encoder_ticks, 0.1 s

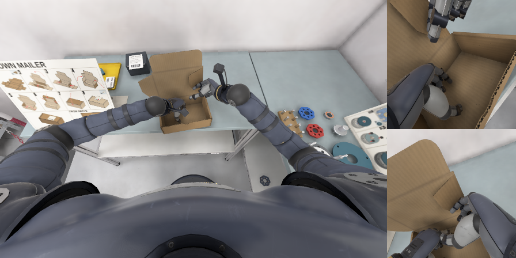R joints 24 30 -40 118 28 -59 94, 517 -21 986, 11 82 -56, 94 -27 -21, 33, tips 15 13 124, 16 78 125, 6 43 74, -10 40 66, -21 39 60. L joints 46 36 -76 110 28 -60 58, 475 42 867, -5 -13 -99, -93 37 0, 33, tips 15 -14 124, 15 -81 125, 6 -43 74, -10 -40 66, -21 -39 60. Torso joints 760. Base. Head -2 64. Camera 109 -3 1450, 44 -2 -90, -4 -100 0
2320,2391,1596,3386,2364,1373,3113,33,15,13,124,16,78,125,6,43,74,-10,40,66,-21,39,60,2576,2462,1185,3304,2370,1362,2703,33,15,-14,124,15,-81,125,6,-43,74,-10,-40,66,-21,-39,60,760,0,0,2048,2021,2777

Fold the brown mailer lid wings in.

2296,2424,1611,3421,2376,1375,3116,35,15,12,124,15,83,125,6,43,74,-10,40,66,-21,39,60,2557,2465,1178,3293,2345,1382,2709,41,14,-5,125,16,-81,125,6,-43,75,-10,-40,66,-21,-39,60,759,0,0,2048,2021,2777
